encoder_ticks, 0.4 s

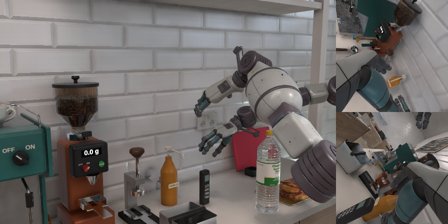R joints 151 -5 -129 71 32 24 71, 769 394 248, 37 43 -82, -21 90 38, 76, tips 22 10 153, 30 106 155, 6 106 155. L joints 40 105 25 108 91 -80 122, 610 521 502, 71 -48 -52, -31 -87 38, 119, tips 21 13 152, 30 -130 154, 6 -130 154. Torso joints 458. Camera -352 1409 668, 81 -57 -15, -57 -82 -1
3766,1986,582,2859,2413,2317,2853,76,22,10,153,30,106,155,6,106,155,2499,3244,2335,3277,3087,1140,3442,119,21,13,152,30,-130,154,6,-130,154,458

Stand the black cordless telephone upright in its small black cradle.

3752,1919,573,2775,2282,2387,2957,76,22,9,153,30,106,155,6,106,154,2499,3243,2335,3278,3087,1140,3442,119,21,13,152,30,-130,154,6,-130,154,459
